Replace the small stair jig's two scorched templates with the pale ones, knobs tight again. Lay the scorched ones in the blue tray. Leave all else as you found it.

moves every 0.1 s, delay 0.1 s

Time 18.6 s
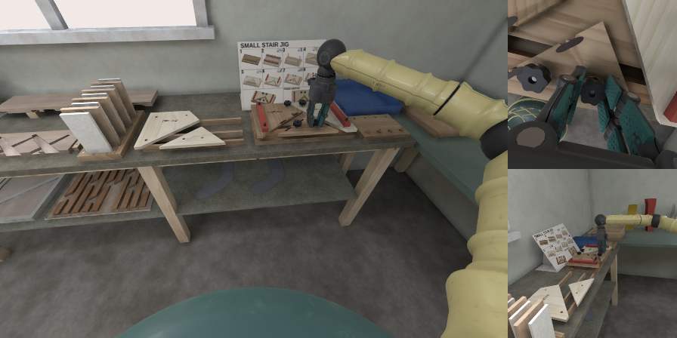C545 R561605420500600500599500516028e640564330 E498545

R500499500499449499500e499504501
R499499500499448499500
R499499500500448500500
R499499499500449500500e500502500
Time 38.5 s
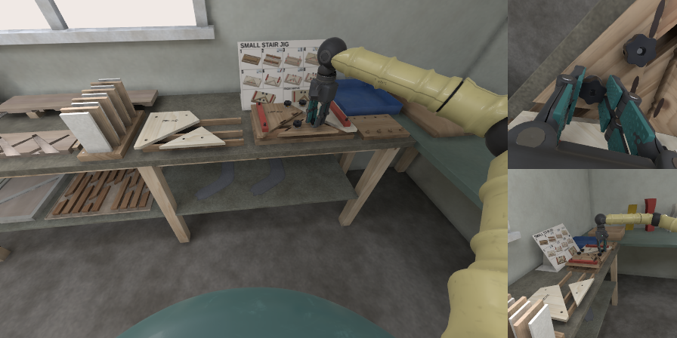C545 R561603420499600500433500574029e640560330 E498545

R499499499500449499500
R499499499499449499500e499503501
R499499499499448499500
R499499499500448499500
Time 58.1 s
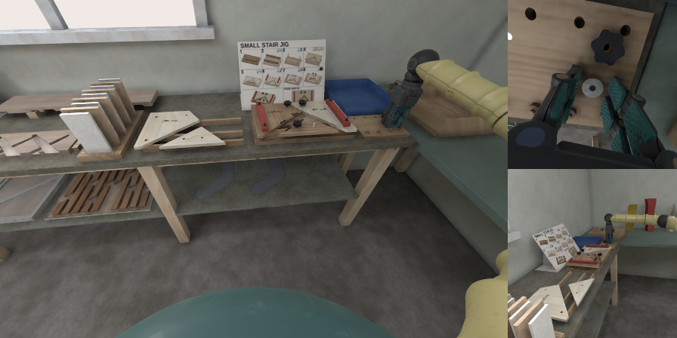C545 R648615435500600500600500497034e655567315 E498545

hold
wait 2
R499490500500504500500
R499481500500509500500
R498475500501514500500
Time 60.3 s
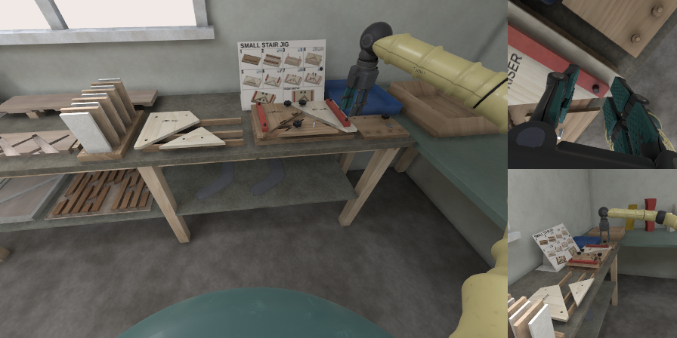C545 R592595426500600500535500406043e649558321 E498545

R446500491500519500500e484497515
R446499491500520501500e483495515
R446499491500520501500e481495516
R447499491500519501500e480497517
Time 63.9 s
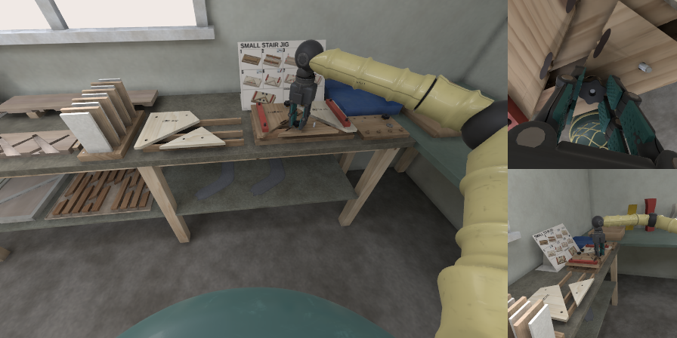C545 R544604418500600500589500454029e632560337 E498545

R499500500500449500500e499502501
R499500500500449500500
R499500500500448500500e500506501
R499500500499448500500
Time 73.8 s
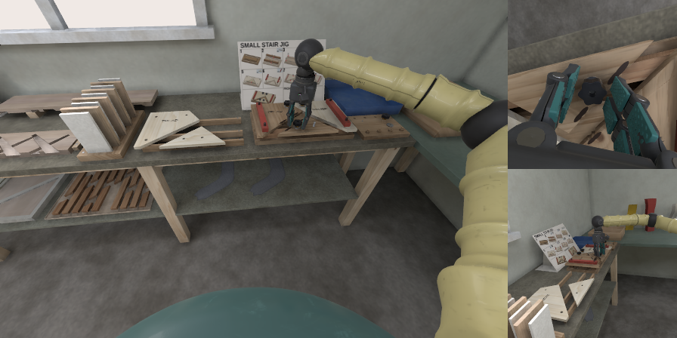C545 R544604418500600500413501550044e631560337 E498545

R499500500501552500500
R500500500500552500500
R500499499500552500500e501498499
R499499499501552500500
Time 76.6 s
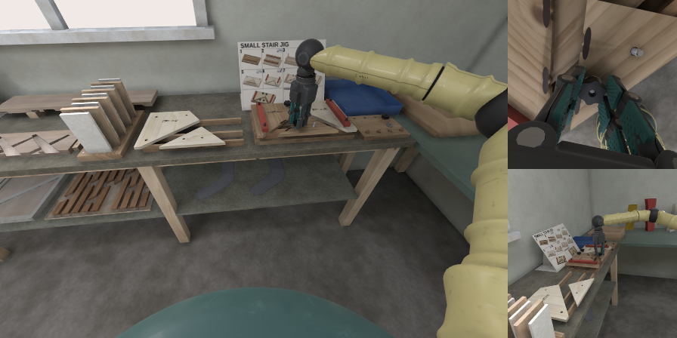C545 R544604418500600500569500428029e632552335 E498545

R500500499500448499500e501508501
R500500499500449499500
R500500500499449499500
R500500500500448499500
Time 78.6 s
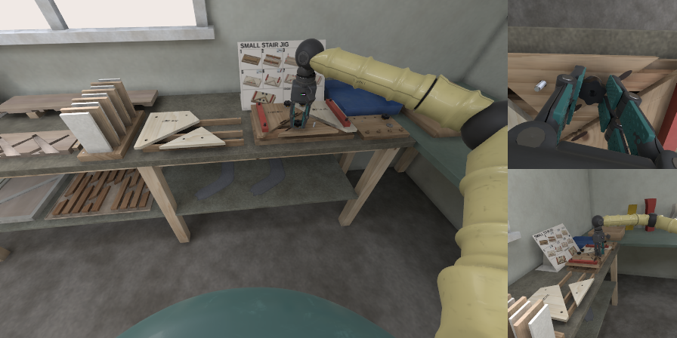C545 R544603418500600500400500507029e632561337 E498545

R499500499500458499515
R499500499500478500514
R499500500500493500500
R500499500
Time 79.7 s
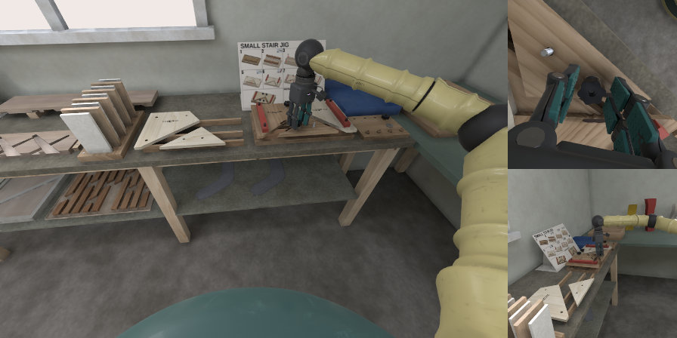C545 R543604418500600500413500450044e632562337 E498545

R500500500500542500500
R500500500500549500500e500499500
R499500500500550500500
R499500500500550500500
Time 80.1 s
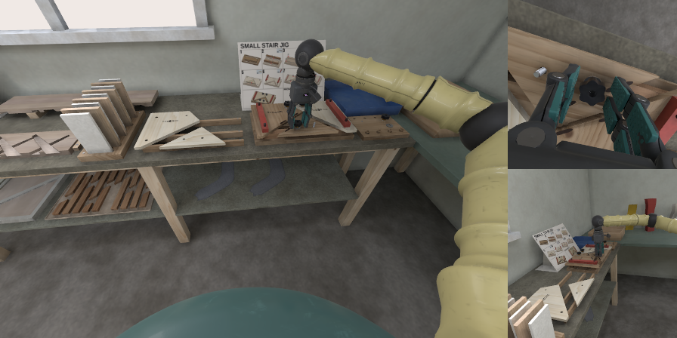C545 R544604418500600500400500497044e632562337 E498545

R500499499501550500500
R500498500501550500500e501499499
R500499500500550500500
R499501500500550500500
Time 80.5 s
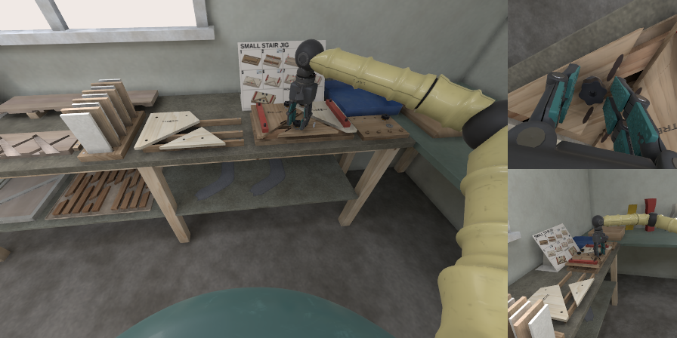C545 R544604418500600500425500566044e632560337 E498545

R499499500500550500500
R500499499500549500500e501499499
R500500500500549500500
R500500500500550500500
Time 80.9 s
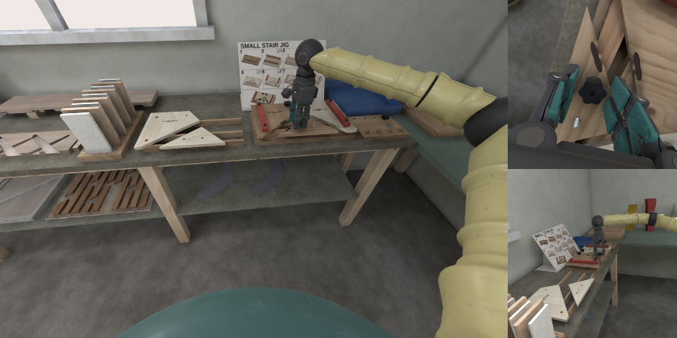C545 R544604418500600500491500600044e632559337 E498545

R499499500501550500500
R499499499501550500500e500495499
R500499500500550500500
R500500500500550500500e499497500
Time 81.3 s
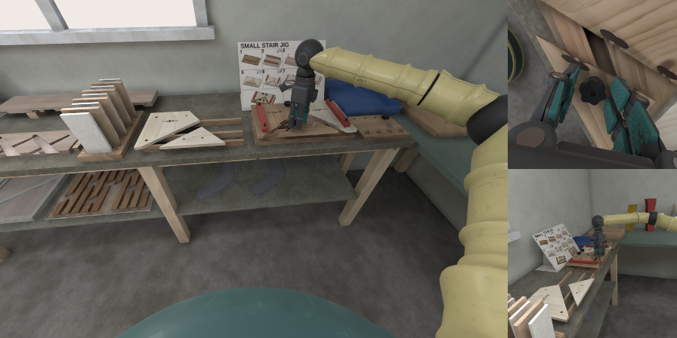C545 R543604418500600500561500579044e632556336 E498545

R499499500501550500500
R499499499501551500500
R500499499500552500500e501498499
R500500500500552500500
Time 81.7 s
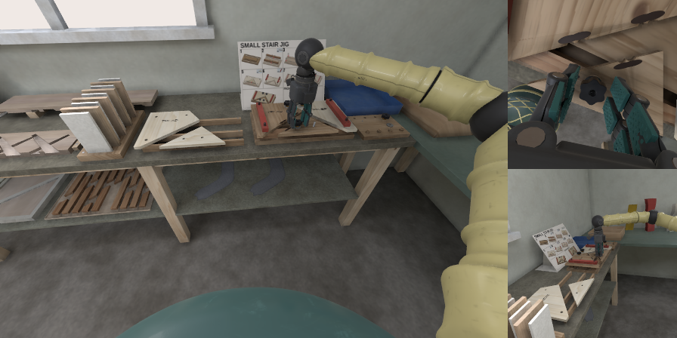C545 R543603418500600500599500515044e632554336 E498545

R500501501500553500500
R499500500500553500500
R499499499501552500500e500495499
R500499500501552500500
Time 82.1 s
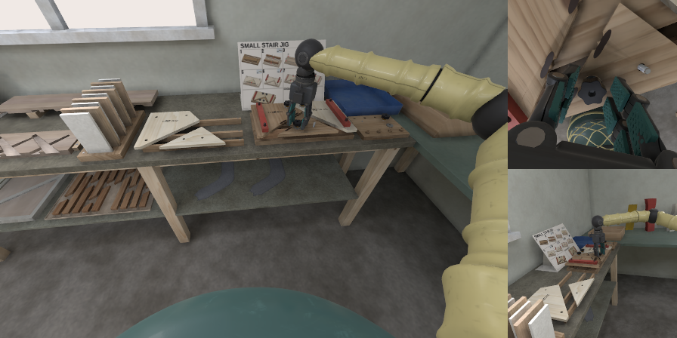C545 R543604418500600500580500440044e631552336 E498545

R500499500500552500500
R499499500500552500500e499495499
R499500499500550500476
R500500500500533500500
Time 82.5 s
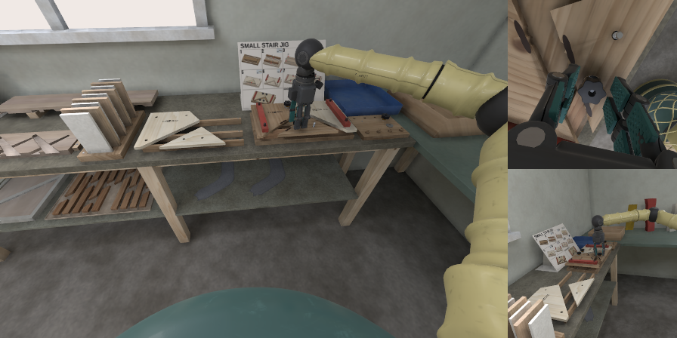C545 R544604418500600500514500401044e631550335 E498545

R500499500500511500500
R499500500500483500500
R499500500500460500500e501507501
R499500500500450500500
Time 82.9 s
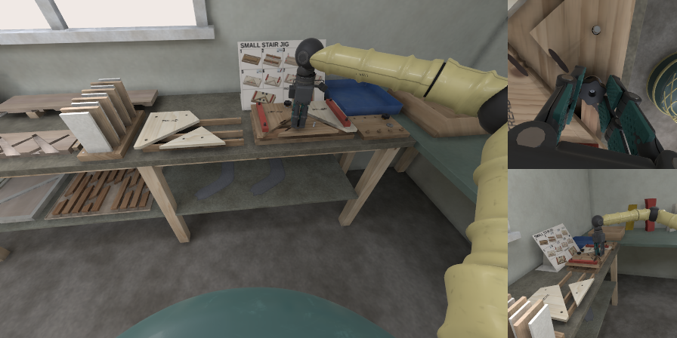C545 R544603418500600500495500400029e631548335 E498545

R500500500500449500500
R500500499500448500500e501506501
R500500499500448500500
R499500499500449500500
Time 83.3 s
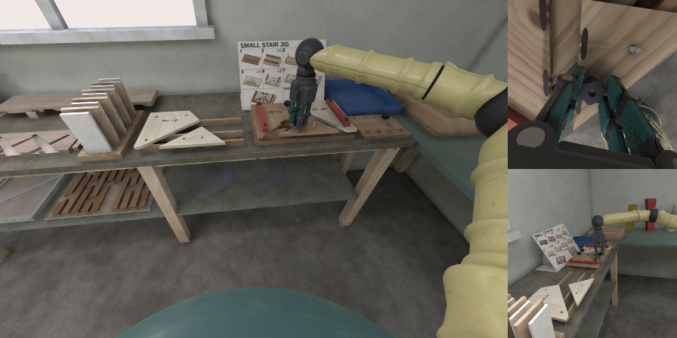C545 R544603418500600500566500425029e631551335 E498545

R499500500499449500500e499506502
R500500500499448500500
R500500499500448500500e501507501
R500500499500449500500
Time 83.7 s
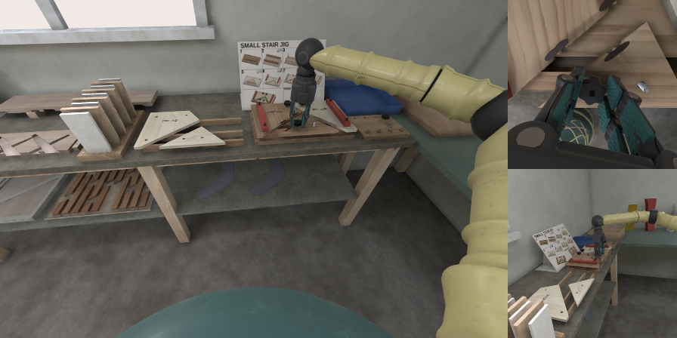C545 R544603418500600500600500492029e631553336 E498545

R500500500499449499500
R500500500499448499500e499507502
R500500500500448500500
R500500499500449499500
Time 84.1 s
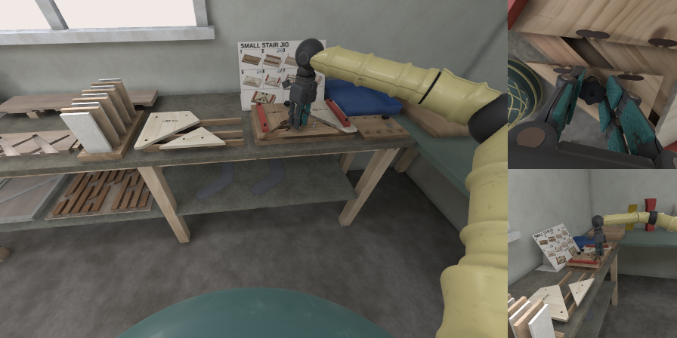C545 R544603418500600500577500564029e632556336 E498545

R500500500500449499500
R500500500499448499500e498504502
R500500500500448499500
R500500500500449499500e500506501
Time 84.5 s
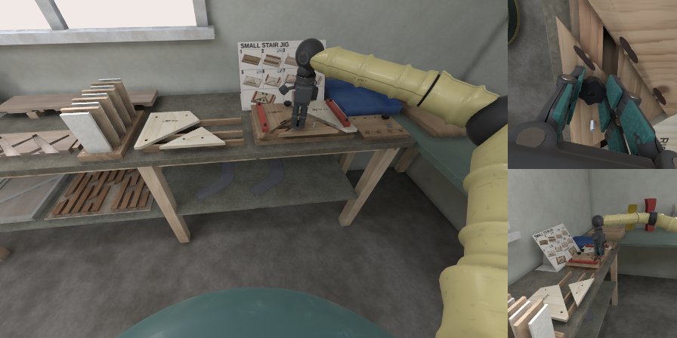C545 R544603418500600500510500600029e632558336 E498545

R500500500500449499500
R499500500500448499500
R499500500500448499500e499503501
R499500500500449499500
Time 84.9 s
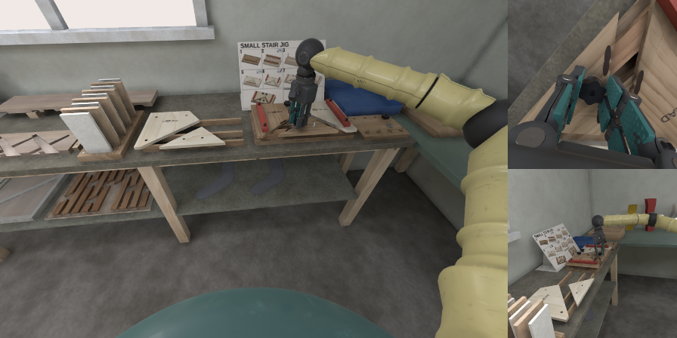C545 R544603418500600500437500578029e632559337 E498545

R499500500500449500500
R499500500500448500500e500506501
R499500500500448499500
R499500500500449499515
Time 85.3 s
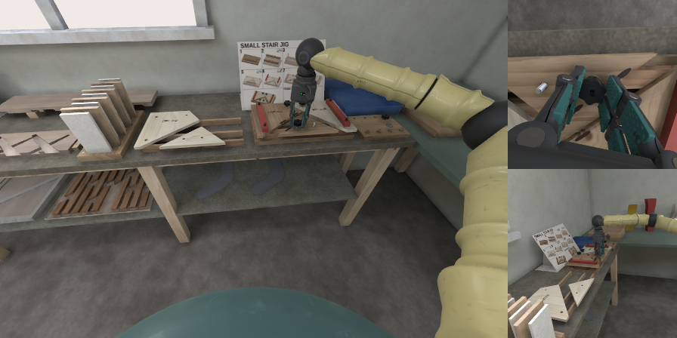C545 R544603418500600500401500512029e632561337 E498545

R500500500500462499514
R500500500500482499500
R500500500500495500500
hold
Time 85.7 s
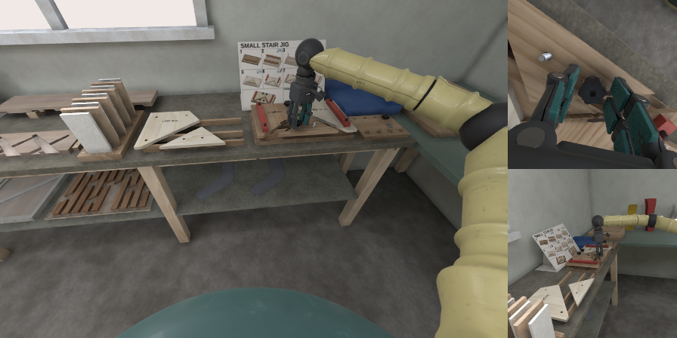C545 R544603418500600500409500459044e632561337 E498545

hold
hold
hold
R499500499500522500500e499502501
R499500499500543500500
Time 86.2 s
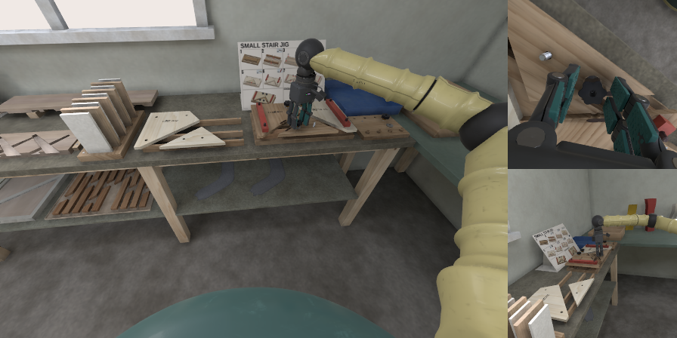C545 R544603418500600500408500462044e632562337 E498545

R500500500500551500500
R500499500500552500500e500498500
R499499500500552500500
R499499500500551500500
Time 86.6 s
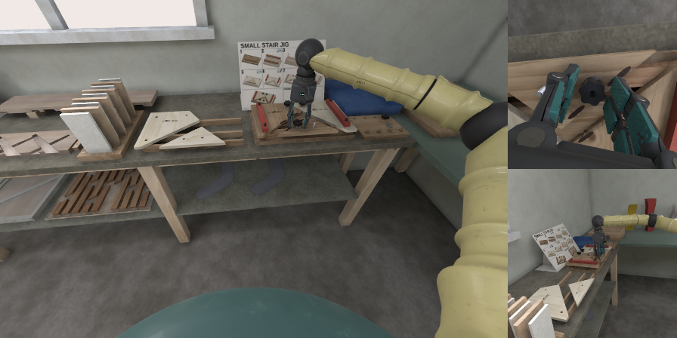C545 R544604418500600500407500536044e632561337 E498545

R500499500501551500500
R500499500501552500500e501498499
R500500499500552500500
R500500500500552500500
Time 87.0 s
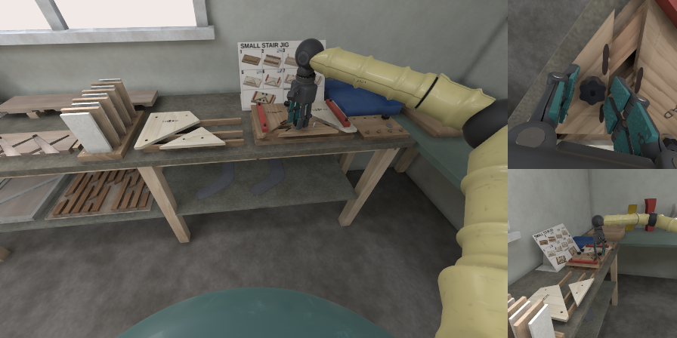C545 R544603418500600500459500591044e632559337 E498545

R499499500500552500500
R499499499500551500500e499497500
R500500500500551500500
R500500500501552500500
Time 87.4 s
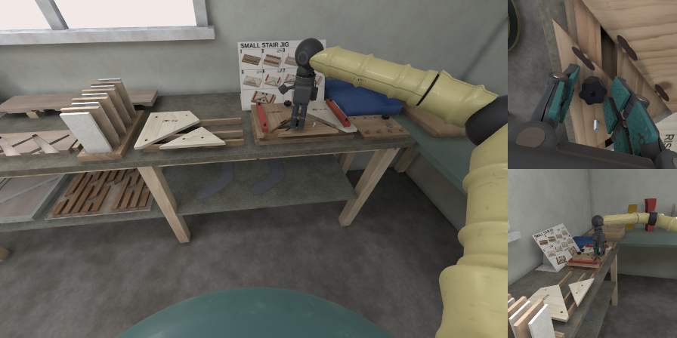C545 R544603418500600500535500594044e632557337 E498545

R499499500501552500500e501498499
R499499499500552500500
R500500500500552500500
R500500500500551500500
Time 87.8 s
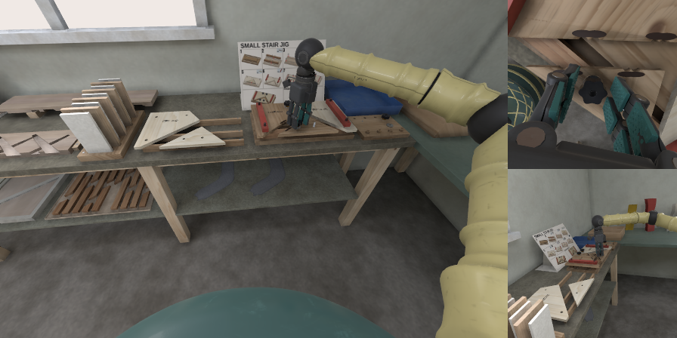C545 R544603418500600500591500541044e632556336 E498545

R499499500501551500500e500496499
R500499500501552500500
R500500500500552500500
R500499500500551500500e499496500
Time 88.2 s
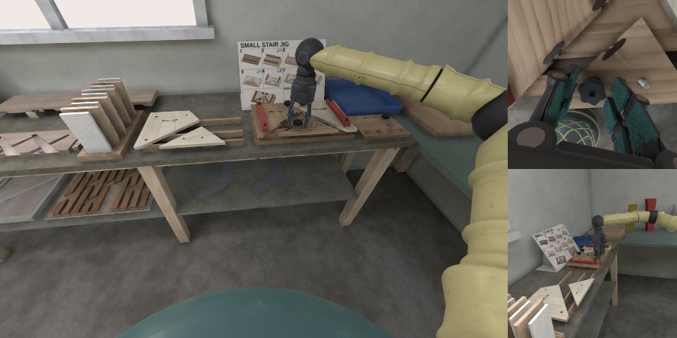C545 R544603418500600500594500465044e631553336 E498545

R499499500500551500500
R499500499500552500500
R500499499501552500500e500495499
R499499500501552500500
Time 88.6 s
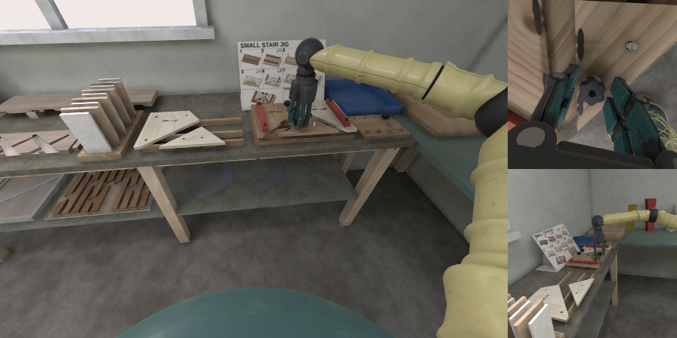C545 R543603418500600500542500409044e631551335 E498545

R500500500500551500500
R500500500500548500476
R499499500500531500500
R499500499500508500500
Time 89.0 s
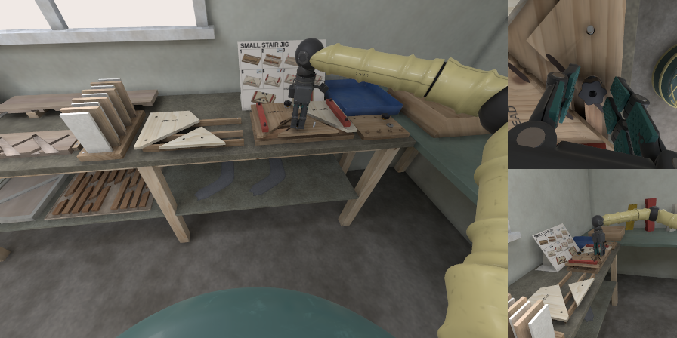C545 R544603418500600500472500404039e631548335 E498545

R499500500500481500500e501506501
R499500500500460500500
R500500500500451500500
R500500500500449500500e501507501
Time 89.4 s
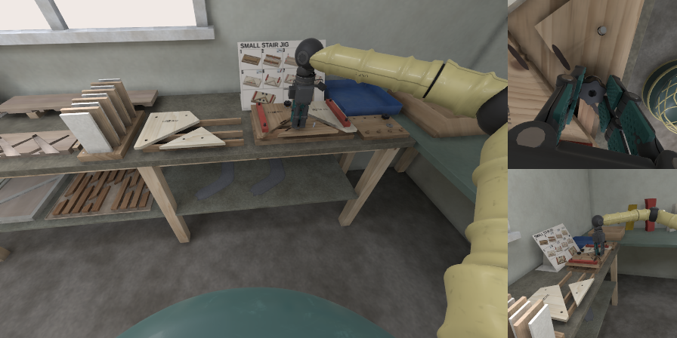C545 R543603418500600500507500400029e631549335 E498545

R500500500499449500500
R499500500499449500500
R499500499500449500500e501507501
R499500499500450500500
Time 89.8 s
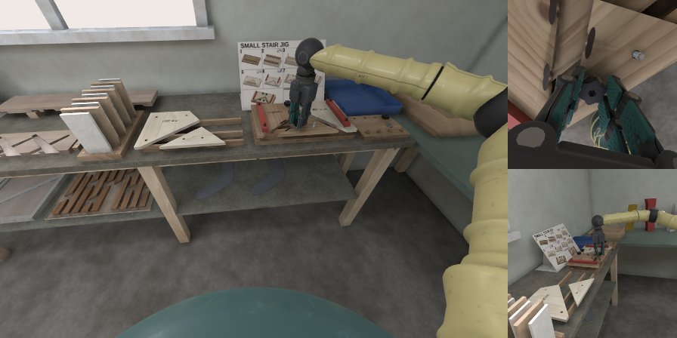C545 R544603418500600500575500433029e631551336 E498545

R500500499499450499500
R500500500499449499500e499507502
R500500499500449499500
R500500500500450499500
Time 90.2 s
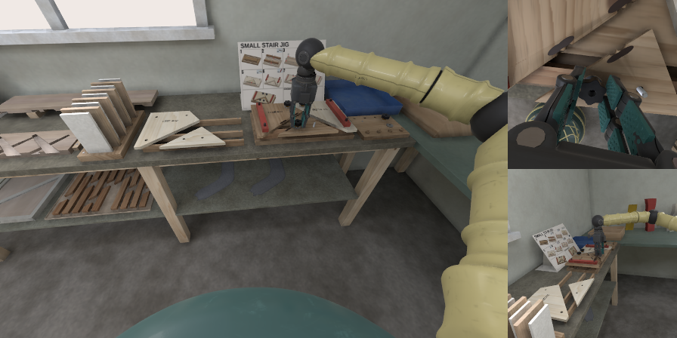C545 R544603418499600500600501503029e632554336 E498545

R500500500499450499500
R500500500500449499500e499506502
R500500499500449499500
R500500500500450499500
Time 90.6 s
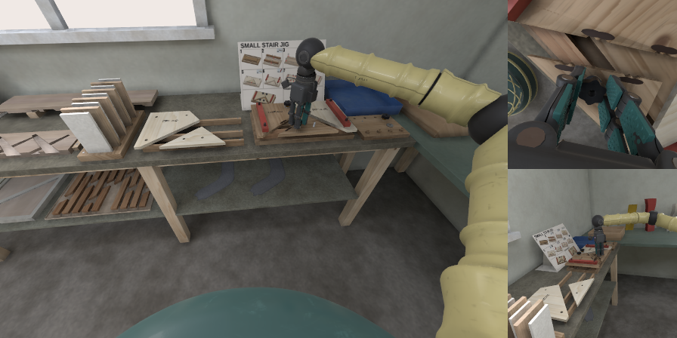C545 R544603418499600500570500571029e632556336 E498545

R500500500500450499500e498503502
R500500500500449499500
R500500500500449499500e499506502
R500500500500450499500
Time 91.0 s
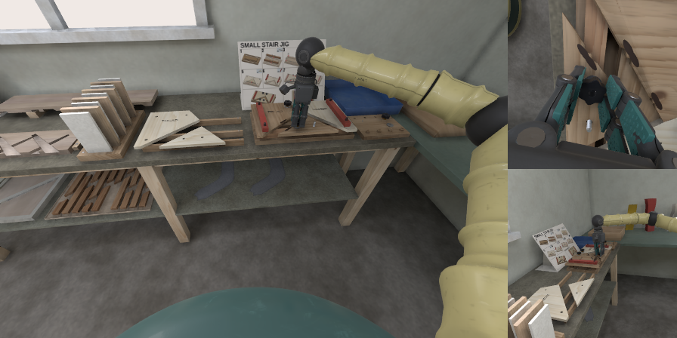C545 R544603418499600500502500600029e632557336 E498545

R500500500500450499500
R499500500500449499500
R499500500500449499500e499504501
R499500500500450500500
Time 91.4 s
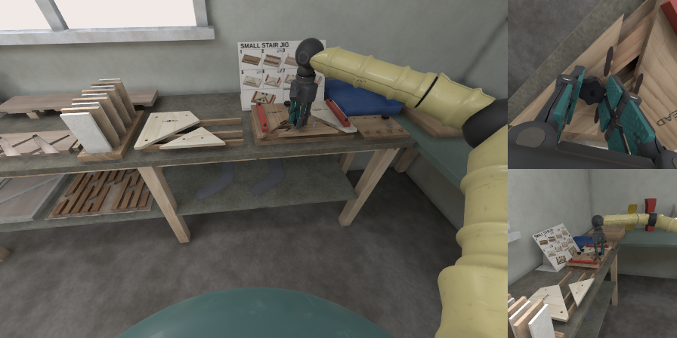C545 R544603418500600499432500574029e632559337 E498545

R500500500500450500500
R499500500500449500500e501505500
R499500500500449500500
R500500500500450500500
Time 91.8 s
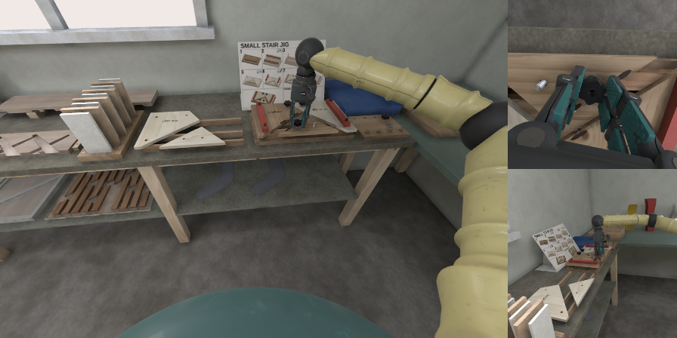C545 R544603418500600500400500507029e632561337 E498545

R500500499500459500500
R500498499500479500500
hold
R499498500
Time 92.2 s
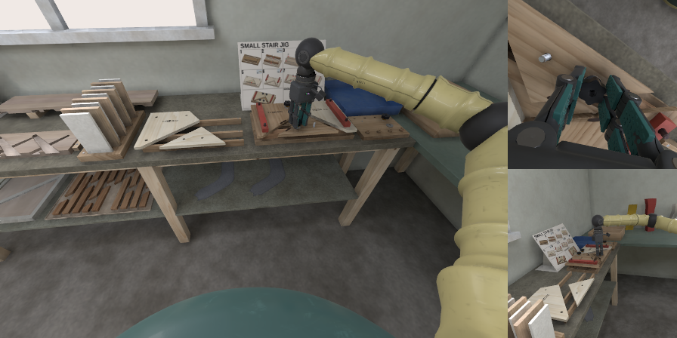C545 R544603418500600500408500461029e632561337 E498545

hold
hold
R500491500500502500500e500501500
R501482500500504500500
R507481502500506500500
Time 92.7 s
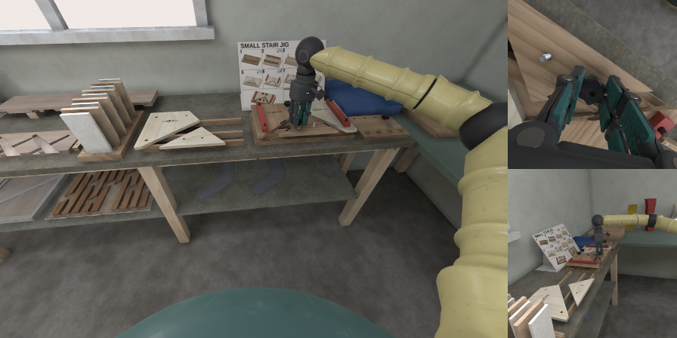C545 R544601418500600500408500462029e631561337 E498545

R515485505500507500500
R530491510500508500500
R543497514500509499500
R549500516500509500500
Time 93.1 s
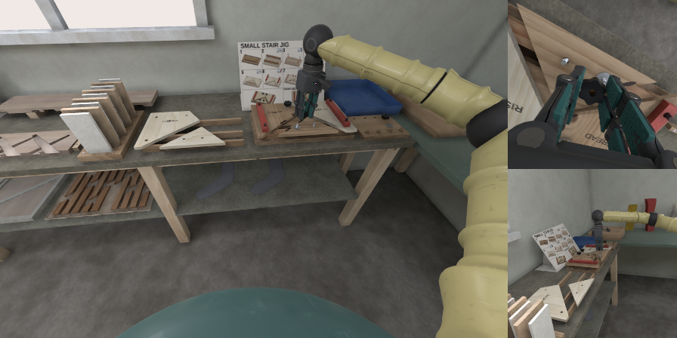C545 R551595420500600500404500472029e634559335 E498545

R550500516501509500500e515505489
R550499516501509499500
R550500516500508499500
R549499516500508499500
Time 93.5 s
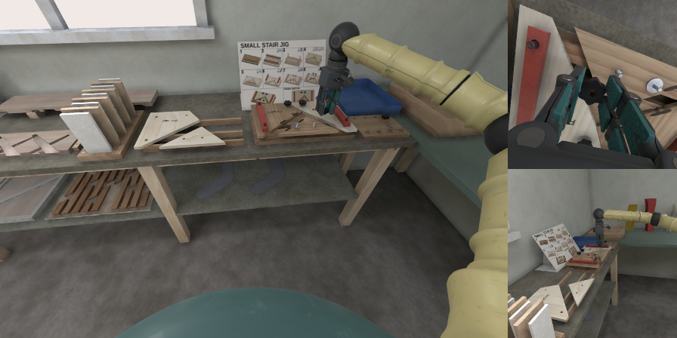C545 R573595427500600500401500485029e640560330 E498545

R549500516501509499500
R550500516501509499500
R550499516500509500500e505501495
R549499516500508499500e502504499
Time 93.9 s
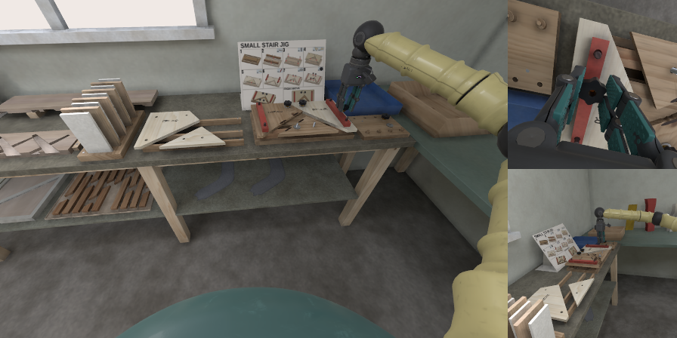C545 R594595434500600500400500498029e644559327 E498545

R549499516501508499500e501502500
R549500516501509499500
R547502515501509499500
R539507513500509499500
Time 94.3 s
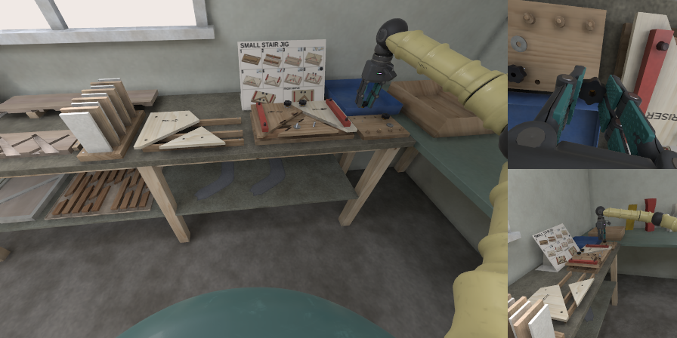C545 R616595441499600500401499511029e644560326 E498545

R531513510500508499500
R521519508501508499500
R513523505501509499500
R507526502500509499500
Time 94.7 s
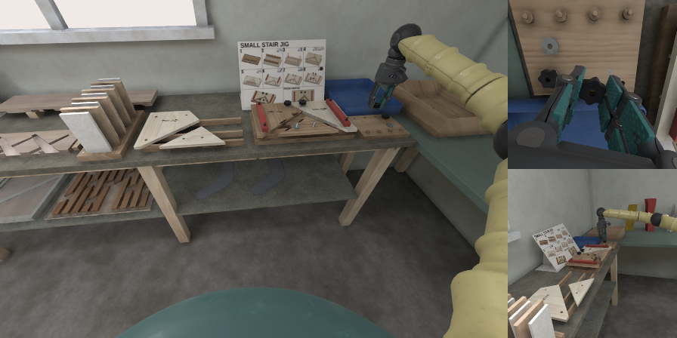C545 R631600446499600500403499524029e643561328 E498545

R503526501500508499500
R500520500501506500500
R499514500501505500500
R499507499
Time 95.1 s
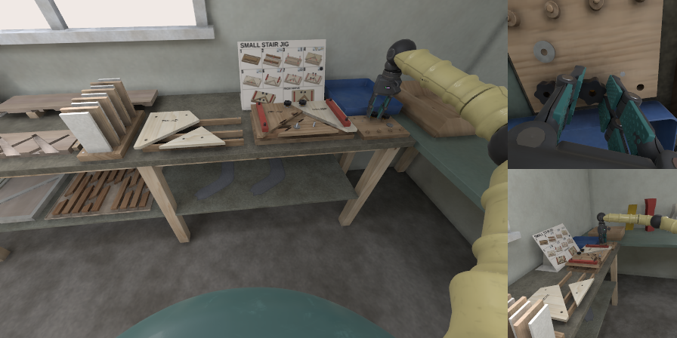C545 R633611447500600500406500535029e644565327 E498545

R499504499500501500514
R500501500500500500512
hold
hold
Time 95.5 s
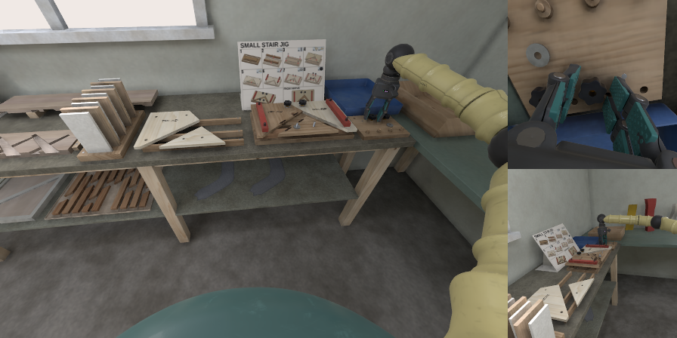C545 R633614447500600500407500537044e644566327 E498545

hold
hold
R499490499500503500500
R499481499500506500500
R498475499500508500500
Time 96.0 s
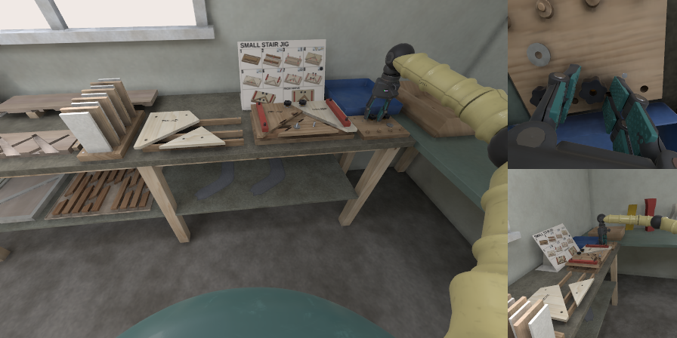C545 R633612447500600500408500539042e644566327 E498545

R496475499500510500500e497493503
R493477499500512500500
R491479498500512500500
R486481496500512499500
